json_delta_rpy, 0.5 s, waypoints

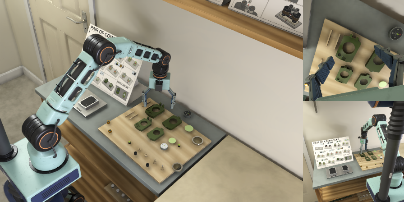R 617 -14 68, 0 0 -100, 65 -76 0, 119. Base. Camera -271 -859 1147, 53 54 -65, 72 -69 2

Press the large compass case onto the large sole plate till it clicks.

{"arm": {"position": {"x": -1.3, "y": 11.7, "z": -3.0}, "rotation": {"roll": -0.2, "pitch": 0.5, "yaw": 34.8}}, "base": {"forward": -0.1, "left": -0.1, "turn_left": 0.0}}
